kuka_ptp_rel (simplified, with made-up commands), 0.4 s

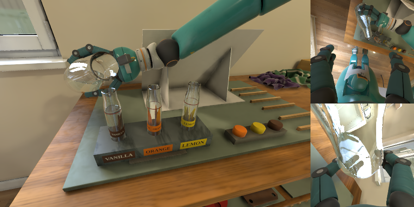R joints 85 52 -102 82 -145 -36 -115, 552 -16 172, 22 95 -20, 35 12 93, 70, tips 0 -47 145, 12 39 146, -12 41 147. L joints 121 32 -67 71 -69 107 -19, 440 -21 428, 1 0 -100, 0 -100 0, 126, tips 0 75 145, 12 -74 147, -12 -74 147. Torso joints 481. Base. Head -27 31. Camera 189 -40 279, 76 -39 -52, -45 -89 0

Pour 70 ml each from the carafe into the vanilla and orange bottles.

R: PTP_REL {A1 -1.87, A2 8.50, A3 -0.32, A4 4.88, A5 -1.28, A6 -1.87, A7 -2.00}
R: GRIP(55.3)
L: PTP_REL {A1 -0.05, A2 0.10, A3 0.01, A4 0.05, A5 0.00, A6 -0.01, A7 -0.05}
